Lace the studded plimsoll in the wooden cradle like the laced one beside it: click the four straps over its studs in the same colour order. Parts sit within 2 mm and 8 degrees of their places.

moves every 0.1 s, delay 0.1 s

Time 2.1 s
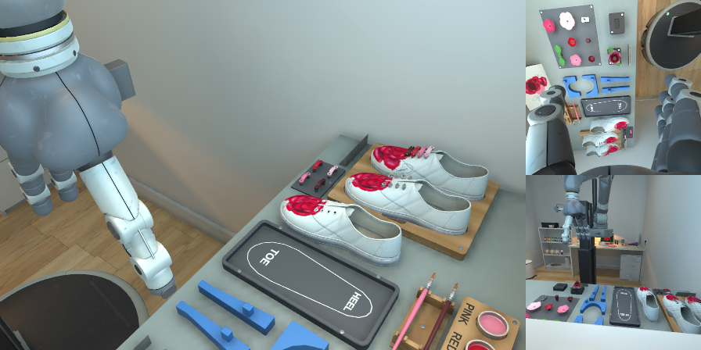C538 R457572329500600500430500571152t500408676i530590678m500590678r470590678e404469404

hold
Ri500503499r500503499
Ri500513494r500513494
Ri500520490r500520490
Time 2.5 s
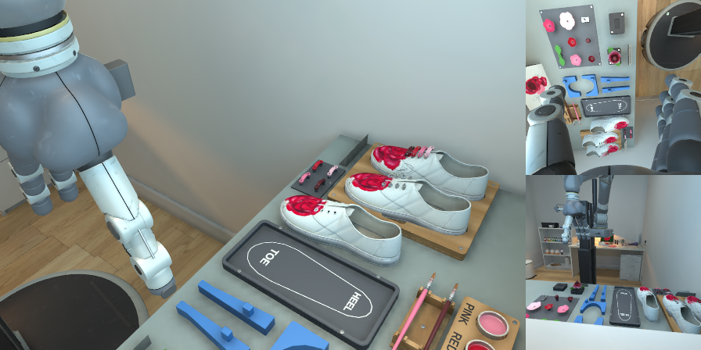C538 R457572329500600500430500571152t500408676i530592678m500590678r470592678e404469404

Ri500527483r500527483
Ri500521485r500521485
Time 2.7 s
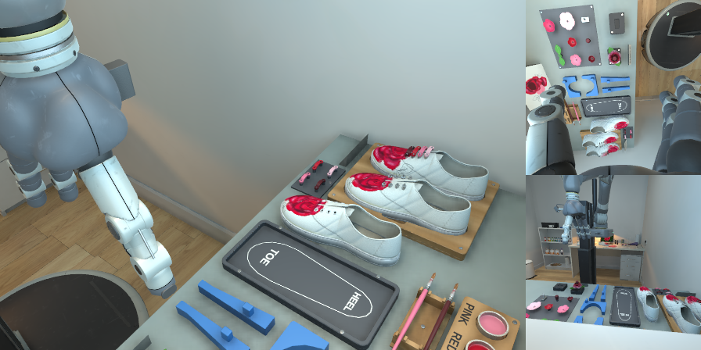C538 R457572329500600500430500571152t500408676i530606671m500590678r470606671e404469404

Ri500513490r500513490
Ri500507494r500507494
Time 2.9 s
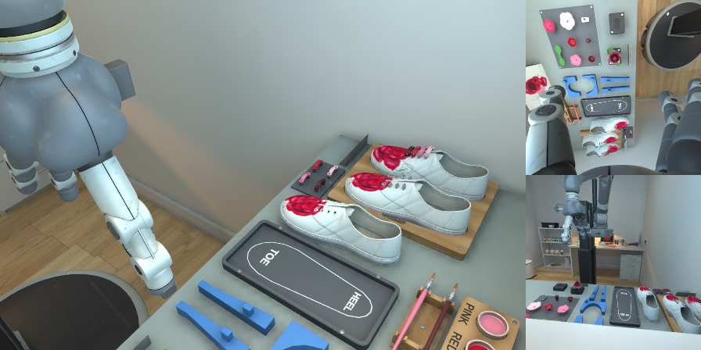C538 R457572329500600500430500571152t500407676i530620661m500590678r470620661e404469404

hold
Rt500501500m500499500
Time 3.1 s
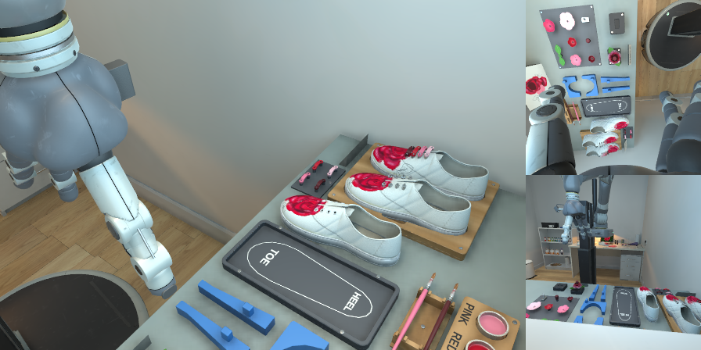C538 R457572329500600500430500571152t500407676i530624657m500590678r470624657e404469404

R502503505t500509500m500491500
R505508513500498500500t500512500m500488500
R509514524t500511499m500489499
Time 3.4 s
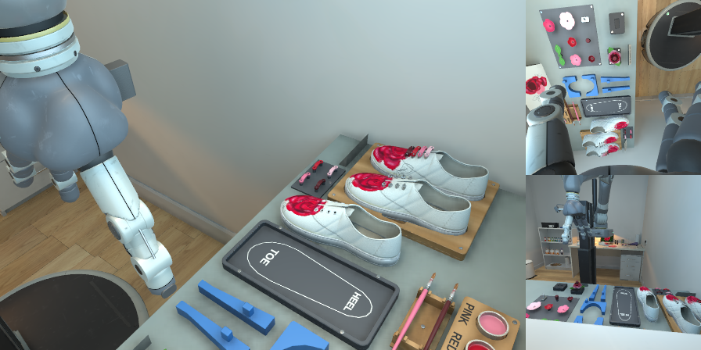C538 R458573329500600500430500571152t500410676i530625657m500587679r470625657e404469405

R513519533500498500500t500509499m500490499
R515523538500497500500t500507500m500489500
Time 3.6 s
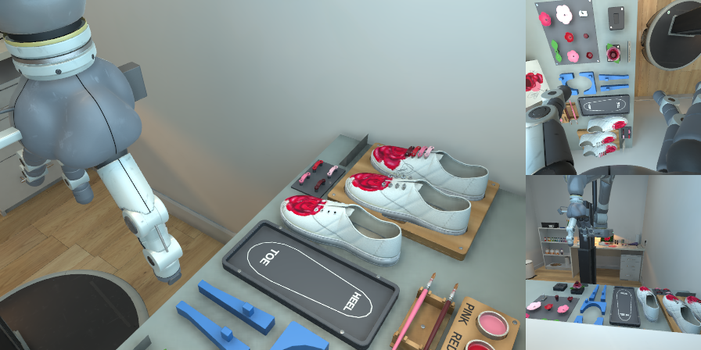C538 R459576334500600500429500570136t500419676i530625657m500578678r470625657e404469407

R516525541t500507500m500488500
R516526542500498500500t500507500m500488500
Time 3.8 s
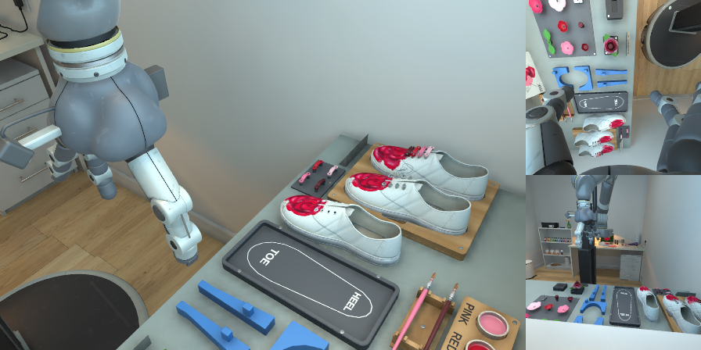C538 R463581342500600500427500568125t500423676i530625657m500571678r470625657e406469411

R516525542500497500500t500507500m500488500
R516525542t500508500m500488500e507505517
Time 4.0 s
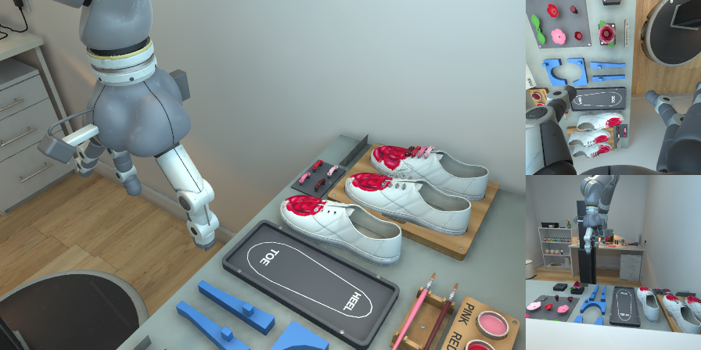C538 R466587352500600500426500567113t500427676i530625657m500564678r470625657e408470416

R516526542500498500500t500508499m500488500e508507516
R517526542500497500500t500509500m500488497e509509518
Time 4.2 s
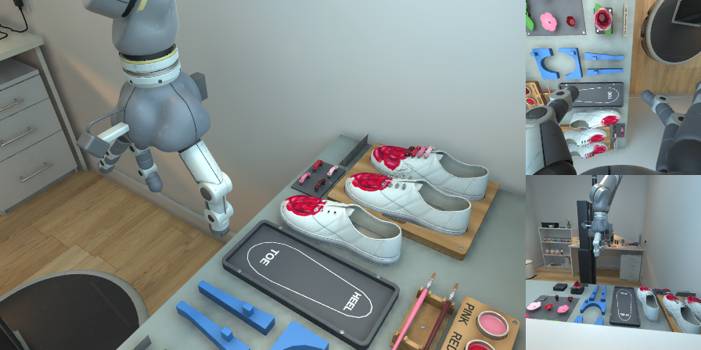C538 R470592361500600500425500566102t500431676i530625657m500556678r470625657e409471420

R517525542t500509500m500488491e512513524
R517525542500498500500t500510500m500487484e514517531
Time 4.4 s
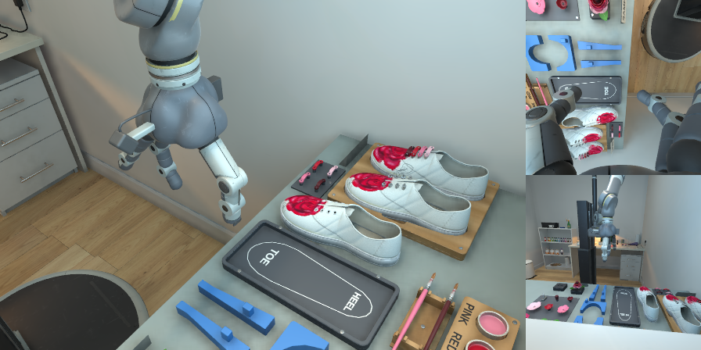C538 R474598370500600500424500565089t500436676i530625657m500549677r470625657e412474424

R516525542500497499500t500510500m500488486e514520534
R516525541500497499500t500510500m500489492e513523536
